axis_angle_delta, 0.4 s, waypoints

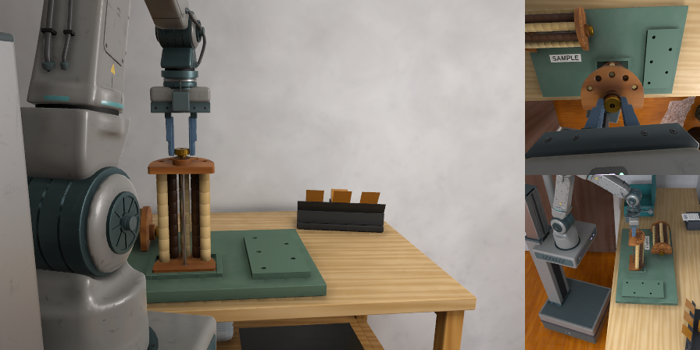R 492 17 283, 1 0 -100, 31 -95 0, 29. Base. Camera -384 -264 431, 97 13 -21, 14 -99 1

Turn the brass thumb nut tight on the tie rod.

position: 0.0 0.1 0.0; rotation: -0.77 0.64 -0.06 0.2; gripper: 4.4
base: 0.0 0.0 0.0
